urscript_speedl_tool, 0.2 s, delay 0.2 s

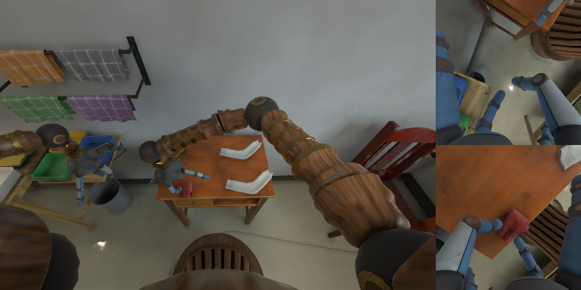R -193 798 344, 20 98 0, 2 0 -100, 44, tips 0 -32 178, 146 0 157, 0 32 179, -145 0 158. L -522 719 346, 8 100 -2, 96 -8 -27, 28, tips 0 24 179, 146 0 157, 0 -24 179, -144 0 160. Base. Head 0 54. Camera 861, 0 81 58, 100 0 0

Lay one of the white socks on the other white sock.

speedl(in_tool([0.033, -0.017, -0.097, 0.01, -0.23, 0.02]), a=5) # right
rq_move(197) # right
set_thumb([0.000, 0.000, 0.000]) # right
set_index([0.000, 0.000, 0.000]) # right
set_middle([0.000, 0.000, 0.000]) # right
set_ring([0.000, 0.000, 0.000]) # right
speedl(in_tool([0.000, 0.000, 0.000, 0.00, 0.00, 0.00]), a=5) # left
rq_move(218) # left
set_thumb([0.000, 0.000, 0.000]) # left
set_index([0.000, 0.000, 0.000]) # left
set_middle([0.000, 0.000, 0.000]) # left
set_ring([0.000, 0.000, 0.000]) # left
set_base([0.000, 0.000, 0.00])
set_head([0.00, 0.00])
